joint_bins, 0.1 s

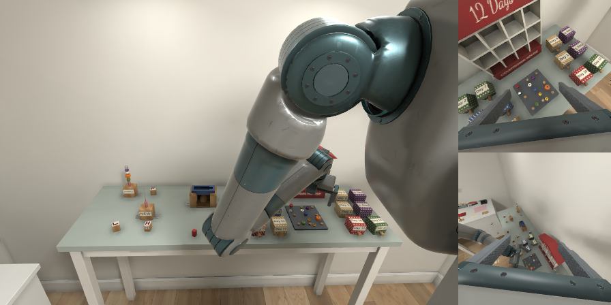R joints 68 32 -35 123 -92 87 18, 541 -34 598, 23 73 -65, 91 -40 -13, 128. L joints 10 20 -41 122 7 -86 -151, 510 81 129, 51 -18 -84, -33 -94 0, 128. Torso joints 922. Base. Camera -265 318 662, 90 11 -43, 13 -99 4

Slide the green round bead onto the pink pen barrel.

128 128 128 128 128 128 128 255 127 135 126 128 134 139 124 175 128 128 128 128
